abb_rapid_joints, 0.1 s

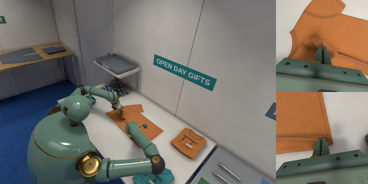R joints 115 42 -97 124 -140 98 52, 536 -148 43, 40 1 -92, 4 -100 1, 4. L joints 109 42 -85 111 104 -104 -79, 595 172 72, 39 0 -92, 0 -100 1, 4. Torso joints 156. Base. Camera -9 -687 997, 56 61 -56, 76 -65 5
T_ROB_R: MoveAbsJ [115.1,42.0,-97.4,123.9,-140.4,97.8,52.0], vmax, fine, tool0;
T_ROB_R: g_MoveTo 4.1;
T_ROB_L: MoveAbsJ [108.9,42.3,-84.9,110.8,104.0,-104.3,-78.5], vmax, fine, tool0;
T_ROB_L: g_MoveTo 3.7;
Set_torso [156.0];
Set_base [0.0,0.0,0.0];

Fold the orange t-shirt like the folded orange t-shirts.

T_ROB_R: MoveAbsJ [115.7,42.7,-96.8,125.1,-139.0,98.6,51.9], vmax, fine, tool0;
T_ROB_R: g_MoveTo 5.6;
T_ROB_L: MoveAbsJ [112.5,42.9,-85.4,113.4,110.2,-107.3,-75.4], vmax, fine, tool0;
T_ROB_L: g_MoveTo 2.4;
